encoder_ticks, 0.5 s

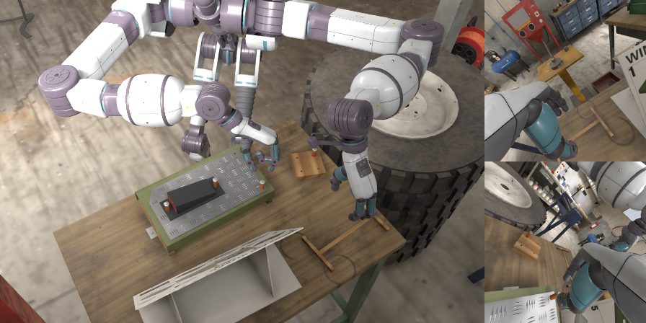R joints 122 17 -83 110 75 -52 -3, 598 266 150, 30 14 -94, -10 99 11, 15, tips 21 33 153, 23 83 154, 9 54 93. L joints 151 73 -106 104 74 -90 72, 706 506 206, -13 -12 -99, -72 -67 17, 68, tips 22 -13 153, 33 -102 155, 9 -102 154. Torso joints 350. Base. Camera 1430 373 1255, -60 -12 -79, -19 98 0
3440,2240,1101,3305,2905,1451,2017,15,21,33,153,23,83,154,9,54,93,3763,2882,839,3232,2894,1023,2862,68,22,-13,153,33,-102,155,9,-102,154,350,0,0,2048

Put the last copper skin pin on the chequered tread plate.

3458,2141,1097,3308,2931,1453,1994,15,21,34,153,23,82,155,8,54,93,3763,2882,839,3232,2894,1024,2861,69,22,-13,153,33,-102,155,9,-102,154,349,0,0,2048
